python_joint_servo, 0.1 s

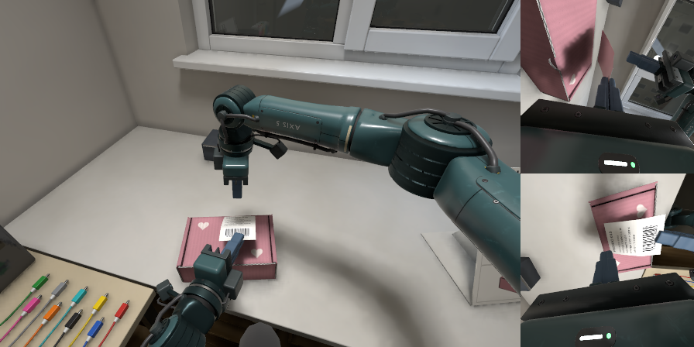R joints 87 0 -91 61 -91 85 -31, 524 52 175, 1 4 -100, -100 -4 -1, 0. L joints -12 17 -37 125 -37 -32 136, 419 46 139, 93 -33 -16, 17 1 99, 0. Torso joints 397. Base. Head 0 40. Camera 114 0 575, 77 0 -64, 0 -100 0
right.servo_j([1.520, 0.005, -1.590, 1.071, -1.591, 1.486, -0.541])
right.gripper.move(0.000)
left.servo_j([-0.218, 0.289, -0.640, 2.177, -0.654, -0.559, 2.366])
left.gripper.move(0.000)
torso.move(0.397)
base.move(0.000, 0.000, 0.000)
head.move(-0.001, 0.699)

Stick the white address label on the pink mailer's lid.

right.servo_j([1.521, 0.007, -1.590, 1.074, -1.592, 1.485, -0.539])
left.servo_j([-0.215, 0.291, -0.639, 2.176, -0.647, -0.558, 2.364])
